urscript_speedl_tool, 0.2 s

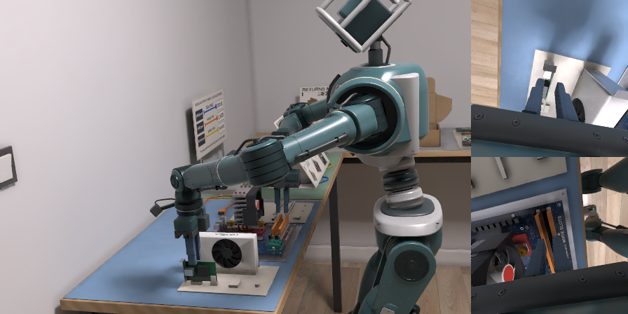R 100 557 1690, -4 100 0, 96 4 -27, 13. L -147 563 1368, 0 100 2, 26 -2 96, 20. Base. Camera 638, -2 22 97, 100 8 0

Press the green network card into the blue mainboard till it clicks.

speedl(in_tool([0.190, -0.070, -0.094, -0.04, 0.01, -0.01]), a=5) # right
rq_move(212) # right
speedl(in_tool([-0.004, -0.003, 0.043, 0.00, -0.01, 0.00]), a=5) # left
rq_move(255) # left
set_base([0.000, 0.000, 0.00])
